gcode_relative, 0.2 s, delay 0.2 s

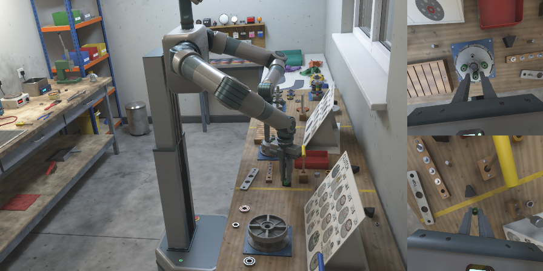R 518 -374 67, 0 0 -100, 87 -50 0, 18. L 418 2 95, 0 -1 -100, 0 -100 1, 30. Base. Camera 543 -1889 953, -22 89 -40, 98 20 -10

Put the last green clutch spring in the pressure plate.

T1 G91 G1 X-2.7 Y27.7 Z31.0 A0.2 B0.1 C-6.9 S8.5
T2 G91 G1 X-1.4 Y0.9 Z8.6
